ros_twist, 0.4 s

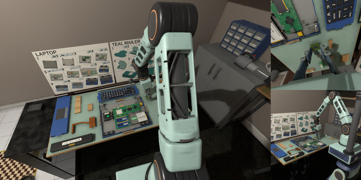R 519 -100 56, 1 -26 -97, 100 4 0, 34. Base. Camera -2 116 686, 67 -16 -72, -23 -97 0

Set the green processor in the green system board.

twist: {linear: {x: -0.039, y: 0.127, z: 0.052}, angular: {x: 0.00, y: -0.01, z: -0.84}}
gripper: {position: 0.024}
cmd_vel: {linear: {x: 0.000, y: 0.000}, angular: {z: 0.000}}
